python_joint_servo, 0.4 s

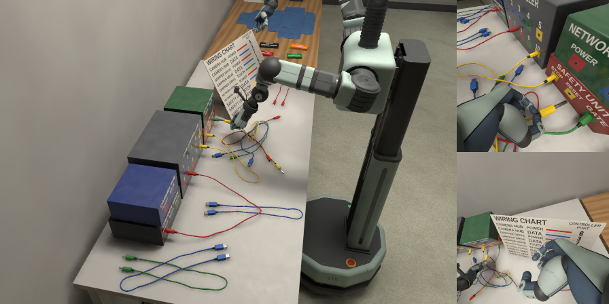R joints 164 30 -20 97 -21 -52 44, 482 -311 1157, -11 84 -53, 65 -34 -68, 14, tips 14 21 90, 14 58 91, 6 36 62, -8 34 55. L joints 102 0 52 92 61 20 107, 540 22 871, 54 -48 -69, -10 -85 52, 0, tips 15 -29 90, 16 -44 92, 6 -38 53, -8 -36 47. Torso joints 763. Base. Camera 250 1358 1867, 17 -74 -65, -98 -22 -1
right.servo_j([2.866, 0.522, -0.343, 1.695, -0.362, -0.906, 0.775])
right.gripper.move(0.014)
right.move_thumb(0.014, 0.021, 0.090)
right.move_index(0.014, 0.058, 0.091)
right.move_middle(0.006, 0.036, 0.062)
right.move_ring(-0.008, 0.034, 0.055)
left.servo_j([1.772, 0.001, 0.916, 1.613, 1.056, 0.340, 1.870])
left.gripper.move(0.000)
left.move_thumb(0.015, -0.029, 0.090)
left.move_index(0.016, -0.044, 0.092)
left.move_middle(0.006, -0.038, 0.053)
left.move_ring(-0.008, -0.036, 0.047)
torso.move(0.763)
base.move(0.000, 0.000, 0.000)

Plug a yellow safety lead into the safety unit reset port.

right.move_index(0.014, 0.059, 0.091)
left.servo_j([1.663, -0.073, 0.887, 1.423, 1.055, 0.323, 1.920])
left.move_thumb(0.016, -0.039, 0.085)
left.move_index(0.018, -0.035, 0.086)
